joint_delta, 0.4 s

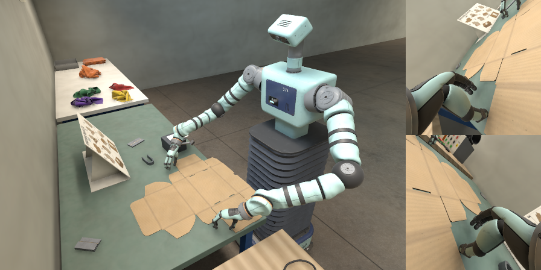R joints 29 34 -20 74 73 -46 -17, 581 -241 799, 21 13 -97, 81 53 25, 44, tips 12 11 104, 18 67 105, 3 68 105. L joints 43 54 -61 82 65 -20 12, 557 229 799, 20 -13 -97, -81 54 -24, 44, tips 12 -11 104, 18 -67 105, 3 -67 105. Torso joints 283. Base. Camera 908 751 1576, -41 -77 -50, -87 49 -4

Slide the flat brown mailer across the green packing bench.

R458533487568563461467505t502495500i500500500m500500500 L546549396530665561330504t501504500i500500500m500500500
